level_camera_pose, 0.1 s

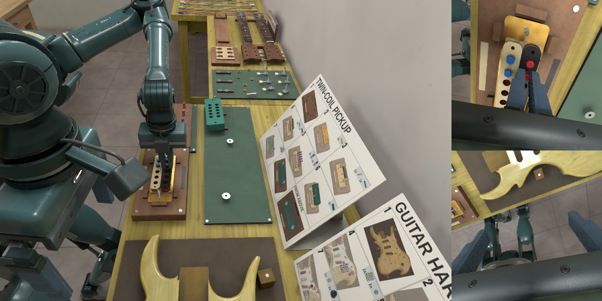R -148 307 177, 0 100 0, -7 0 -100, 110. L -128 556 542, 1 100 0, 100 -1 6, 7. Base. Camera 1471, 3 68 73, 100 -5 0
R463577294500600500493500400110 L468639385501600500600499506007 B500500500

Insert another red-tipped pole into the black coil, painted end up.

L468639385501600500600499506022
